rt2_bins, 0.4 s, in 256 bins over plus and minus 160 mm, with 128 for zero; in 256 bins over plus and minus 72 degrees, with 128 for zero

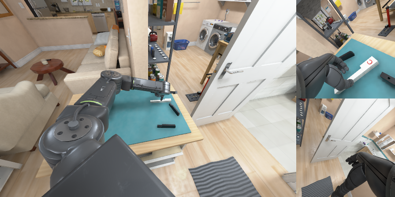R 517 -217 1413, 0 0 -100, 100 0 0, 81, tips 13 -10 103, 18 89 104, 3 90 105, -11 90 102, -24 88 86. L 582 343 880, 0 -1 -100, -67 -75 0, 25, tips 13 -20 104, 17 -58 105, 4 -58 105, -10 -59 102, -23 -60 92. Base. Head 42 46. Camera 114 55 1433, 52 46 -72, 67 -74 0

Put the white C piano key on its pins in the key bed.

0 128 128 128 128 128 128 0 128 128 128 128 128 128 128 128 128 128 128 128 128 128 128 128 131 115 129 129 128 175 128 128 128 128 128 128 128 128 128 128 128 128 128 128 128 128 128 128 128 128
